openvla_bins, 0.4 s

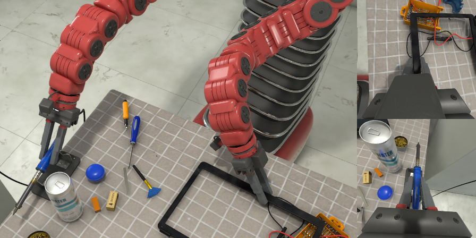R -313 91 985, -31 91 28, -91 -37 17, 19. L 211 185 998, 42 81 40, -53 58 -61, 20. Camera 929, 0 -60 -80

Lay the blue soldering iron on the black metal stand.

129 134 136 127 128 129 40 128 128 128 128 128 128 56
